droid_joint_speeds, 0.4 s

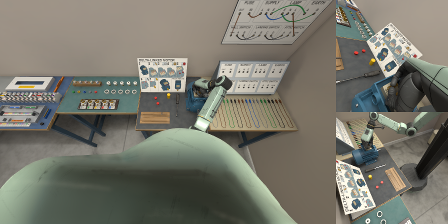R joints 14 28 83 35 -91 -57, 693 -14 190, 4 4 -100, 63 77 6, 0, tips 22 43 129, 25 67 131, 8 53 86, -14 49 78. Torso joints 752. Base. Camera 92 20 914, 46 15 -88, 31 -95 0

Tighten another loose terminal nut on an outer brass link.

[0.00, 0.00, 0.00, 0.00, 0.00, 0.00, 0.97, -0.020, -0.005, 0.000, 0.017, 0.007, 0.000, 0.000, 0.000, 0.000, 0.000, 0.000, 0.000, 0.000, 0.000, 0.000, 0.000]
